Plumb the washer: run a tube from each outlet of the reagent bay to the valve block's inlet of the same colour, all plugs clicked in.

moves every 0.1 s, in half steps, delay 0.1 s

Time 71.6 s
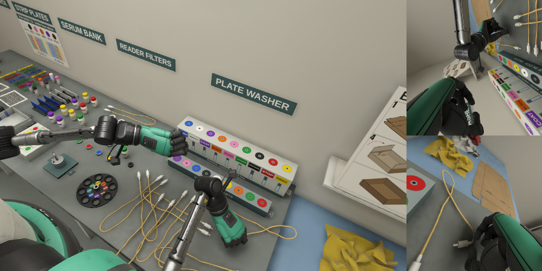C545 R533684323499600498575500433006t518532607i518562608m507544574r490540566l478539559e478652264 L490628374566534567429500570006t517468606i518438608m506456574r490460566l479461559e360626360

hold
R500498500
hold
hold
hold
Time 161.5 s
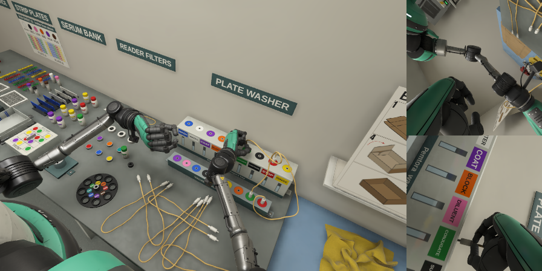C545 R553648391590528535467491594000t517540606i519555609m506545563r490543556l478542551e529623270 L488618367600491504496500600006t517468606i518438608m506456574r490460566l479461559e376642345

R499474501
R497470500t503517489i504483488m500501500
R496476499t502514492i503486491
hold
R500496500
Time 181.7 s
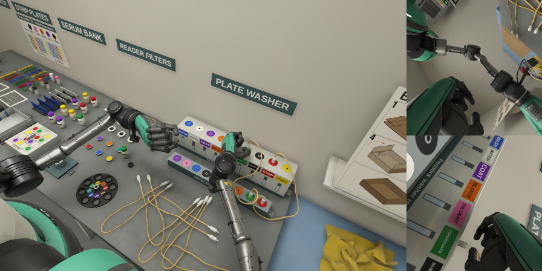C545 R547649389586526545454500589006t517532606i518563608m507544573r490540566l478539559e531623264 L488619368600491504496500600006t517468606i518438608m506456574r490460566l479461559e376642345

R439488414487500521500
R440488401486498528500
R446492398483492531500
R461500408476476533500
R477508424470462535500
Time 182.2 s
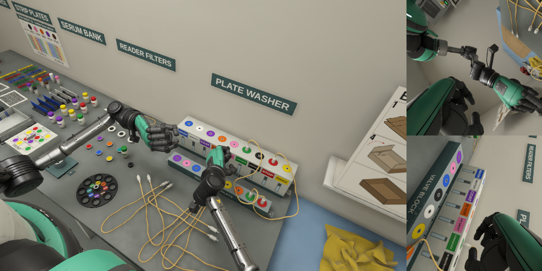C545 R533648367576549544449501586006t517532606i518562608m507544574r490540566l478539559e536617249 L488619368600491504496500600006t517468606i518438608m506456574r490460566l479461559e376642345

R493510448475460531500e531406452
R501508467479464524500
R508508477480468520500
R508508480482468518500
R510508482482466518500
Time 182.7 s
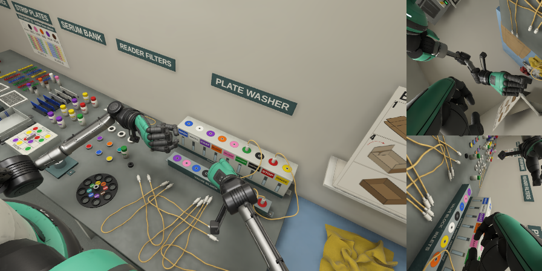C545 R530652356546573551424503565006t517532606i518562608m507544574r490540566l478539559e543597237 L488619368600491504496500600006t517468606i518438608m506456574r490460566l479461559e376642345

R511510477477462517500
R508512475473458516500
R506512472468452516500
R508518466459442513500e503510562
R510522459449432511500e500510588
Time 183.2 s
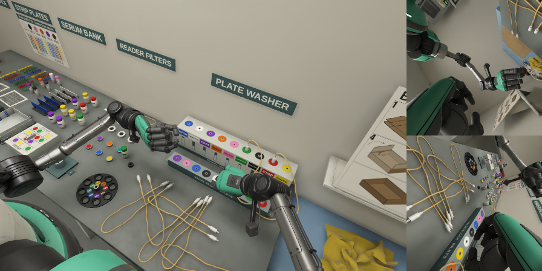C545 R531657347513591539403503525006t517532606i518562608m507544574r490540566l478539559e544596244 L488619368600491504496500600006t517468606i518438608m506456574r490460566l479461559e376642345

R510524453443426506500e495510608
R510526450442424499500
R510526450443426489500
R510528448448430482500
R511532441456438479500 L499498499
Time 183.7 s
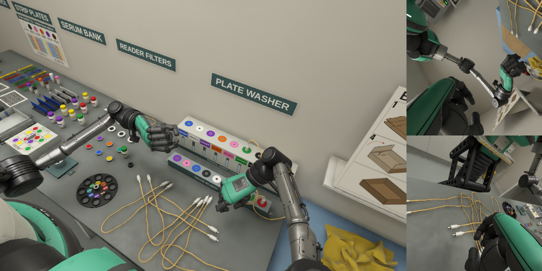C545 R533663334501600498406501465006t517532606i518562608m507544574r490540566l478539559e542598266 L489619368600491504496500600006t517468606i518438608m506456574r490460566l479461559e376642345

R512536433466448480500
R514540429476456482500e500502500
R514544426483460483500
R512544425484464485500
R512544425486464483500
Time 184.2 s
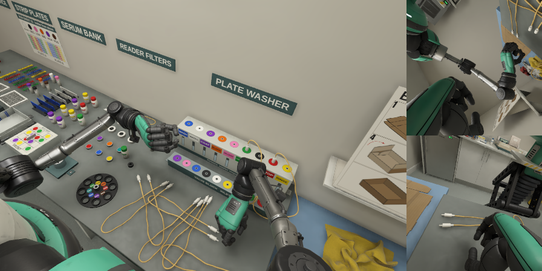C545 R537673315522595479430501429006t517532606i518562608m507544574r490540566l478539559e540599270 L488619368600491504496500600006t517468606i518438608m506456574r490460566l479461559e376642345

R511542426487466484500
R510538431489468486500
R507528448491476489500
R506518466494484492500
R503510483499492496500
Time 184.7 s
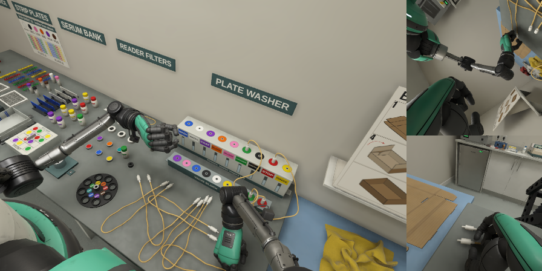C545 R540683298541589478453500412006t517532606i518562608m507544574r490540566l478539559e542601263 L488619368600491504496500600006t517468606i518438608m506456574r490460566l479461559e376642345

hold
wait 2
R499500499
R496502496
R496506493499502499500
R494506492
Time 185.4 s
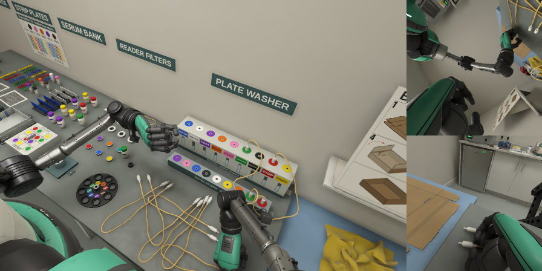C545 R540683297542588479454500411006t517532606i518562608m507544574r490540566l478539559e542602262 L488619368600491504496500600006t517468606i518438608m506456574r490460566l479461559e376642345

R493506493500502500500
R494506492
R496508493500502500500
R496510496500502500500
R499512499
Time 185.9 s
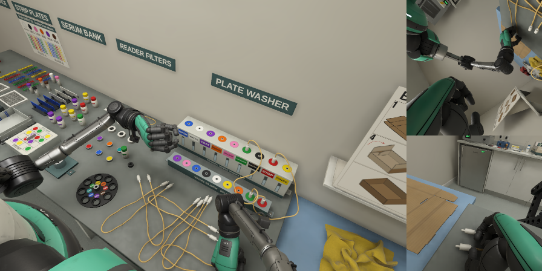C545 R539686295542588477452500412006t517532606i518562608m507544574r490540566l478539559e542603261 L488619368600491504496500600006t517468606i518438608m506456574r490460566l479461559e376642345

R500512500
R500510500
R500512500
R500498500
R501496499
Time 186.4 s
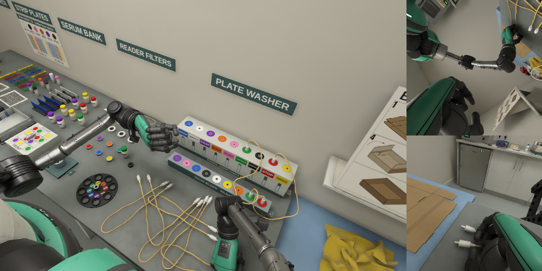C545 R538688295542588477452500412006t518532606i518562607m507544574r490540566l478539559e541604262 L488619368600491504496500600006t517468606i518438608m506456574r490460566l479461559e376642345

hold
hold
hold
hold
hold
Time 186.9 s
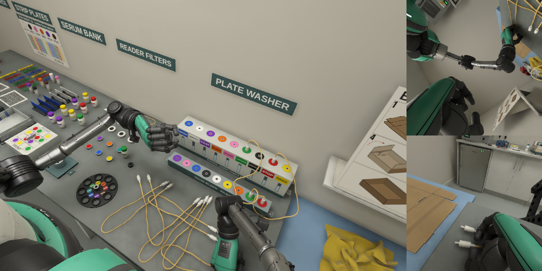C545 R538687295541588477452500412006t518532606i518562608m507544574r490540566l478539559e541603262 L488619368600491504496500600006t517468606i518438608m506456574r490460566l479461559e376642345

Rt500503500i501496500
R501502499t500504500i501495500
Ri501495500
R503502500t500503500i500495500
Ri500495500
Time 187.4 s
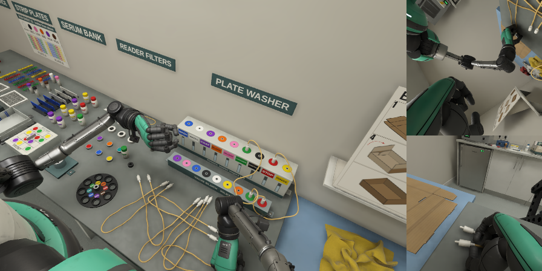C545 R539687294541588477452500412001t518535606i519558608m507544574r490540566l478539559e541603261 L488619368600491504496500600006t517468606i518438608m506456574r490460566l479461559e376642345

Rt500502500i500495500
Rt500502500i501495499
Rt500498500i500499500
Rt500501498i501496498
Rt501505497i501494497m500500497r500500497l501501498
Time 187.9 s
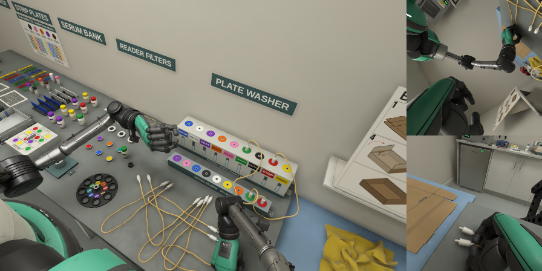C545 R539687294541588477452500412000t518537607i519554608m507544574r490540566l478539559e541603262 L488619368600491504496500600006t517468606i518438608m506456574r490460566l479461559e376642345

Rt501507497i501493496
Rm500500497r500500497l501501497
Rm500500497r500500497
Rm500500497l500500498
Rm500500497r500500497l500500498
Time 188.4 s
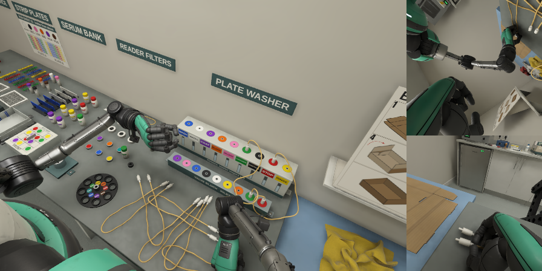C545 R539687295541588477452500412000t518537606i519552608m507544569r490540562l479540556e541603262 L488619368600491504496500600006t517468606i518438608m506456574r490460566l479461559e376642345

Rm500500497l500500498
Rm500500497r500501497l500501498
hold
Rm500500497r500501498l500501498
R500496500501500501500t501511494i502490493m500501499r500501499
R500488500t502517490i504484489
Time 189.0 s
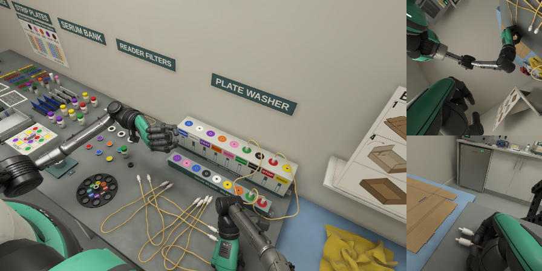C545 R539687295541588477452500412000t518537606i519552608m507544564r490541558l478541552e541603261 L488619368600491504496500600006t517468606i518438608m506456574r490460566l479461559e376642345

R497474503503502506500m500501499r500501499
R492454509506502511500t502516490r500501499
R483436523510504518500t502517490l500501499
R469426537513508521500r500501499
R458420554514512525500t502519488i504483487
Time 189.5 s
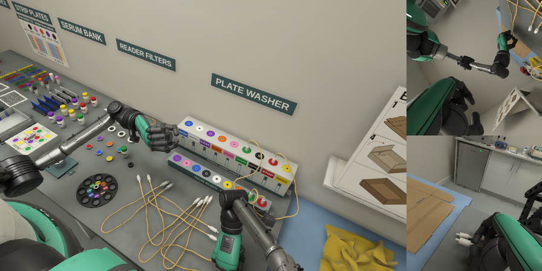C545 R537679297534592481450500413000t518537606i519552608m507545563r490542557l478542552e543600258 L488619368600491504496500600006t517468606i518438608m506456574r490460566l479461559e376642345

R449416562516514527500t503520487i505482486
R447414568517516528500
R444416568520516528500e501478518
R444416568520516528500e501476518
R445414567521516527500
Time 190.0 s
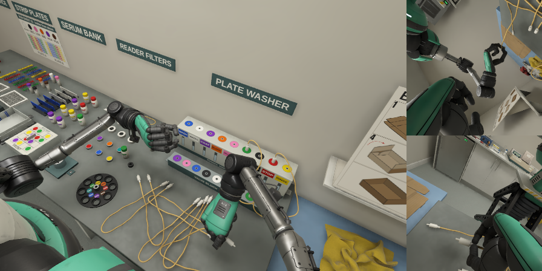C545 R523657314509599494440501420000t518538606i519553608m507545563r490543556l478542551e544594260 L488619368600491504496500600006t517468606i518438608m506456574r490460566l479461559e376642345

R445418567521516527500
R446424565524520527500
R451440561531528528500
R458460554538540532500
R465480547545552534500
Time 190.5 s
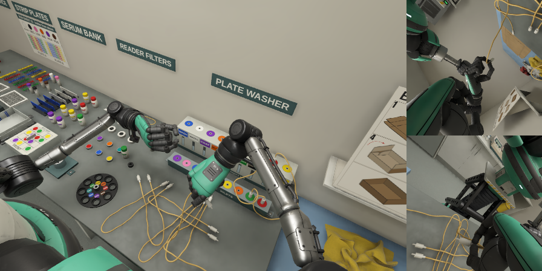C545 R507637332486598517426501432000t518538607i519553608m507545563r490543556l478542551e544591263 L488619368600491504496500600006t517468606i518438608m506456574r490460566l479461559e376642345

R469494543555560532500e507506400
R470502541561564527500e501500388
R472506540564566521500
R479508538559566514500
R494516534555566507500
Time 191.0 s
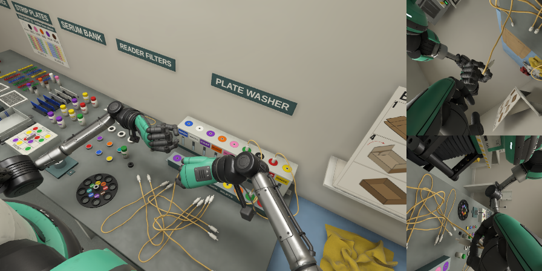C545 R499634346487572568402502479000t518538607i519553608m507545563r490543556l478542551e545593241 L489619367600491504496500600006t517468606i518438608m506456574r490460566l479461559e376642345

R510518527542554503500
R520518514523536500500
R524518507510524499500
R528520506506520500500
R527518504506520500500
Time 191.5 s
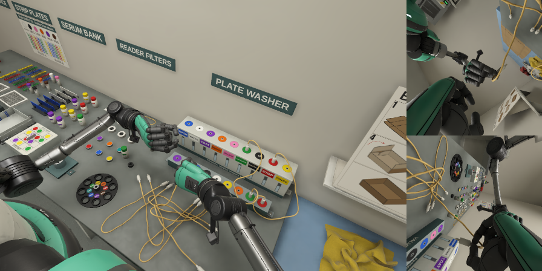C545 R503637353519548586402501521000t518538607i519553608m507545563r490543556l478542551e543592231 L488619368600491504496500600006t517468606i518438608m506456574r490460566l479461559e376642345

R525516506504520499500
R531520506503522500500
R545526508503526500500
R557530508501530499500e486544489
R559532508501532499500e484546490
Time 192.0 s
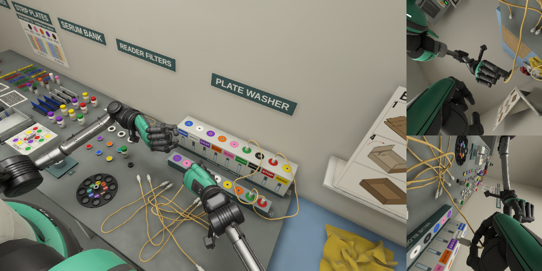C545 R512642355535545582408500540000t518538607i519553608m507545563r490543556l478542551e541598229 L488619368600491504496500600006t517468606i518438608m506456574r490460566l479461559e376642345

R575540512501540499500e475566492
R592550515503550497500
R600554518503552497500
R596552519504546496500
R576544525506534494500
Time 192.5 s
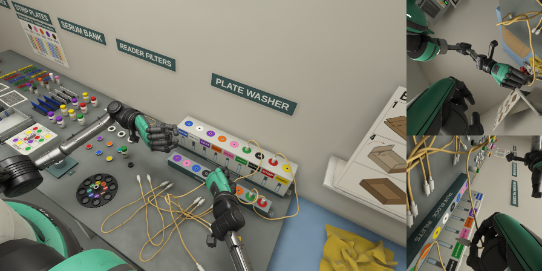C545 R537655357566543562432500573000t518538607i519553608m507545563r490543556l478542551e531620229 L488619368600491504496500600006t517468606i518438608m506456574r490460566l479461559e376642345

R557536528504522493500
R535522527503510494500
R518510521503502494500
R506504511
hold
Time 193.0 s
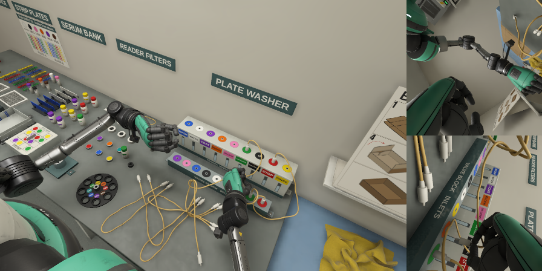C545 R549662362575538553442500582000t518538607i519553608m507545563r490543556l478542551e527628234 L488619368600491504496500600006t517468606i518438608m506456574r490460566l479461559e376642345

hold
hold
R500500500
hold
hold
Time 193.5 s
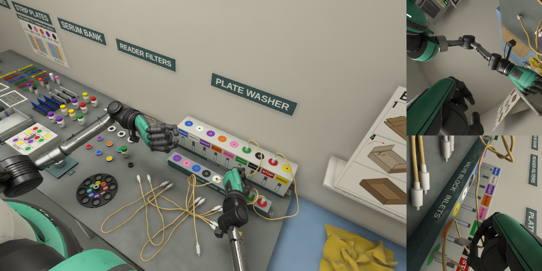C545 R549662363575538554442500581000t518538607i519553608m507545563r490543556l478542551e526629235 L488619368600491504496500600006t517468606i518438608m506456574r490460566l479461559e376642345

hold
hold
hold
hold
hold
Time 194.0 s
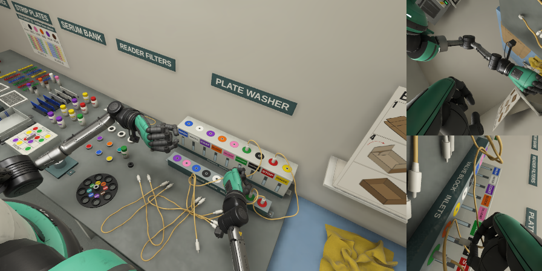C545 R549662363575538554442500581000t518538607i519553608m507545563r490543556l478542551e526629235 L488619368600491504496500600006t517468606i518438608m506456574r490460566l479461559e376642345

hold
hold
hold
hold
hold
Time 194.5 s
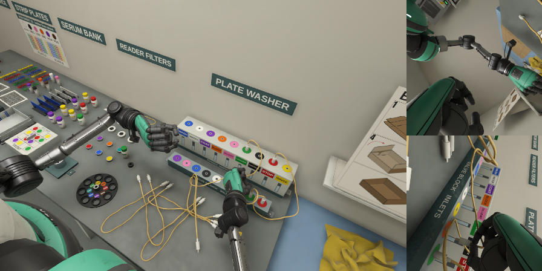C545 R549662363575538554442500581000t518538607i519553608m507545563r490543556l478542551e526629235 L488619368600491504496500600006t517468606i518438608m506456574r490460566l479461559e376642345

hold
hold
hold
hold
hold
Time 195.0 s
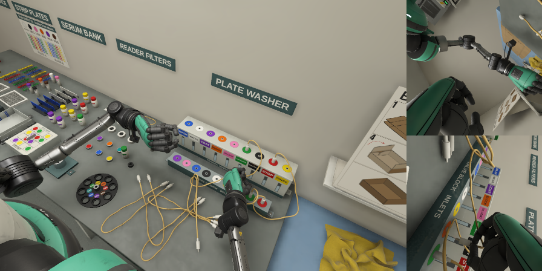C545 R549662363575538554442500581000t518538607i519553608m507545563r490543556l478542551e526629235 L488619368600491504496500600006t517468606i518438608m506456574r490460566l479461559e376642345

hold
hold
hold
hold
hold
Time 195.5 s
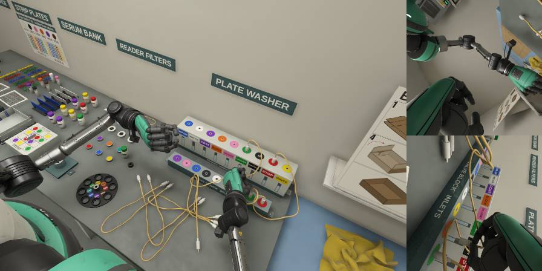C545 R549662363575538554442500581000t518538607i519553608m507545563r490543556l478542551e526629235 L488619368600491504496500600006t517468606i518438608m506456574r490460566l479461559e376642345

hold
R490506496503500503500
R482514493504500504500
R484516493
R490514496501500501500
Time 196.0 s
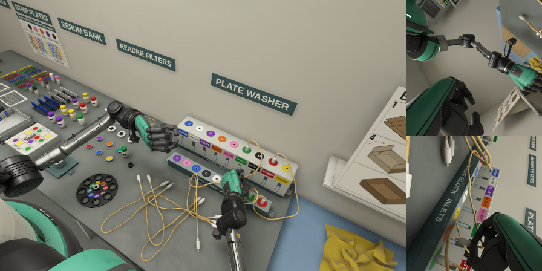C545 R546664362575538555442498581000t518538607i519553608m507545563r490543556l478542551e524631234 L488619368600491504496500600006t517468606i518438608m506456574r490460566l479461559e376642345

hold
R500504500
hold
hold
hold
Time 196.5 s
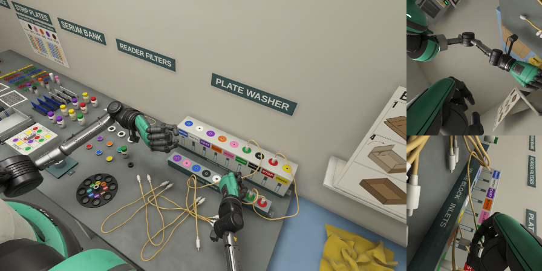C545 R546666362574538555442497581000t518538607i519553608m507545563r490543556l478542551e523632233 L488619368600491504496500600006t517468606i518438608m506456574r490460566l479461559e376642345

hold
hold
R501498504493500507500
R503498506484500513500
R506498506483500511500
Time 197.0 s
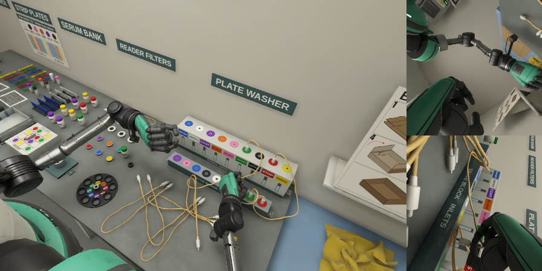C545 R546666362574540554442497581000t518538607i519553608m507545563r490543556l478542551e524631234 L488619368600491504496500600006t517468606i518438608m506456574r490460566l479461559e376642345

R503502503489498509500
R500506500493498504500
R499510499
R501510499
R500510500
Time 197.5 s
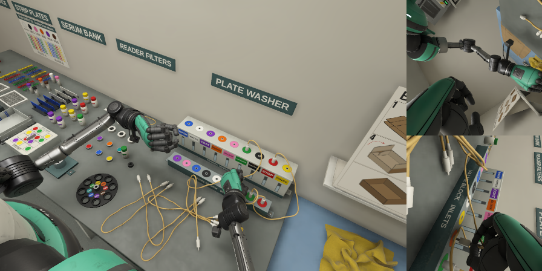C545 R546668363571550550442501581000t518538607i519553608m507545563r490543556l478542551e530625237 L488619368600491504496500600006t517468606i518438608m506456574r490460566l479461559e376642345

R500508500
R499508499
R497510497
R497514497
R497516497
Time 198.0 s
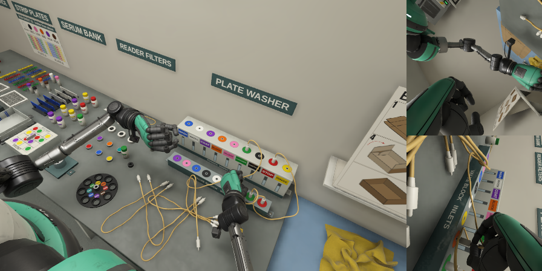C545 R546669363571549550442501581000t517538606i519553609m507545563r490543556l478542551e529626237 L488619368600491504496500600006t517468606i518438608m506456574r490460566l479461559e376642345

R497518497
R499518496
R500516494499502501500
hold
hold
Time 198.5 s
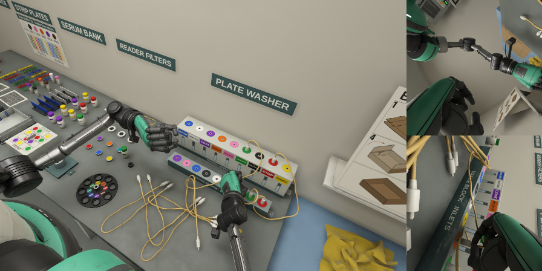C545 R546669363571549550442501581000t516538606i519553609m507545563r490543556l478542551e529627237 L488619368600491504496500600006t517468606i518438608m506456574r490460566l479461559e376642345

R501520496
R503526494
R501530493
R503532492
hold
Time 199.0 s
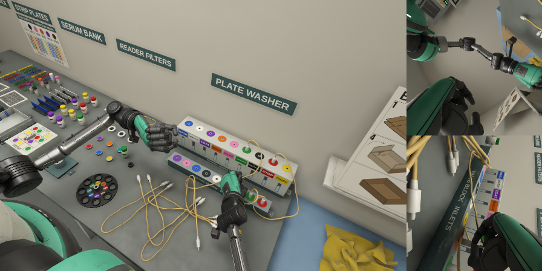C545 R546670363571548551442500581000t516538606i519553609m507545563r490543556l478542551e528627237 L488619367600491504496500600006t517468606i518438608m506456574r490460566l479461559e376642345

hold
hold
R504536490
R504540490
hold
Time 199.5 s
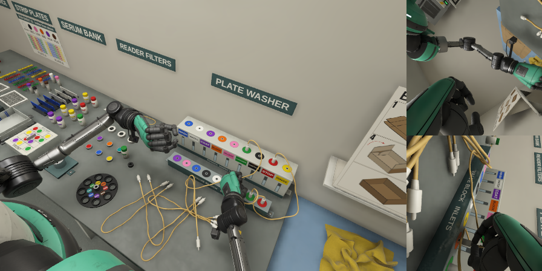C545 R546670363571548551442500581000t516539606i519553609m507545563r490543556l478542551e528627237 L488619367600491504496500600006t517468606i518438608m506456574r490460566l479461559e376642345

hold
hold
R500520497
R499508501
R499500504
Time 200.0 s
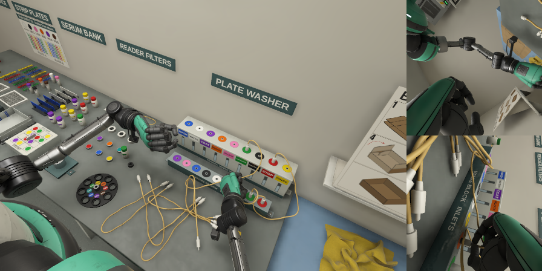C545 R546671362571549550442501582000t516538606i519553609m507545563r490543556l478542551e528627237 L488619367600491504496500600006t517468606i518438608m506456574r490460566l479461559e376642345

R497496506
R497494506
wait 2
Rt503517489i504483487m500500501r500500501l501499501
R496494501t502508494i502493493m499500503r500498503l500500502
R494494500t501498500i500505498m500497507r500499505l501497505
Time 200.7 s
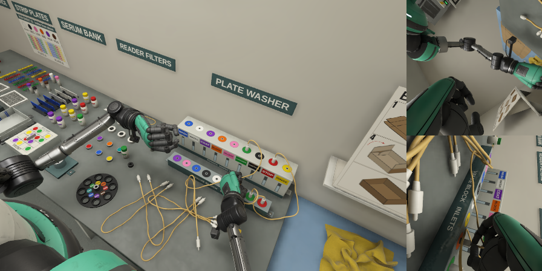C545 R546670363571550550442502582000t517538606i519553609m507545563r490543556l478542551e529627238 L489619367600491504496500600006t517468606i518438608m506456574r490460566l479461559e376642345

R494496500t501494501i499509499m500498509r500499505l500498504
R493498499t500493501i498511500m500499508r500499504
R493498496t500494500i499506501r500500502l500500502
R490498493501500501500t500498499i499503501r500500502
R484498487r500500502l501500502
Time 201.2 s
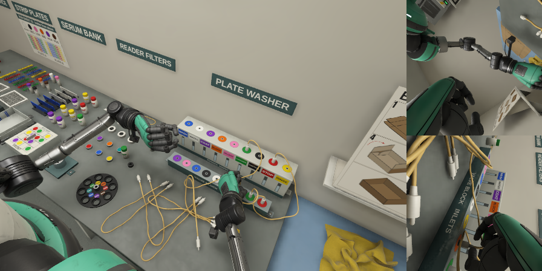C545 R545670362571550550442501581006t518531607i518562607m506543574r490541562l478540556e528627237 L488619368600491504496500600006t517468606i518438608m506456574r490460566l479461559e376642345

R473498479499508504500t500501500i500499500
R467494473497520508500i500499500r500500502l500500502
R473492476493542516500
R484494482490562524500r500499501l500500501
R496496487490578530500e437566558
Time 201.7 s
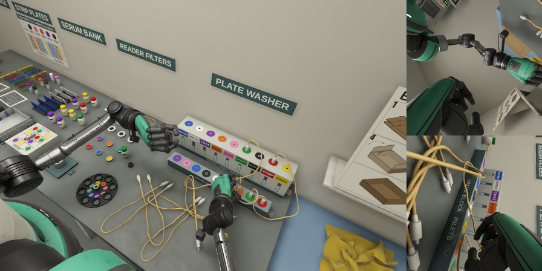C545 R539669357574555538455499589006t518531606i518562608m506543574r490541565l478540559e523632234 L488619367600491504496500600006t517468606i518438608m506456574r490460566l479461559e376642345

R500496489493586535500
R501496490499588538500
R501496487504588538500
R500496486510590535500
R500496486514590534500
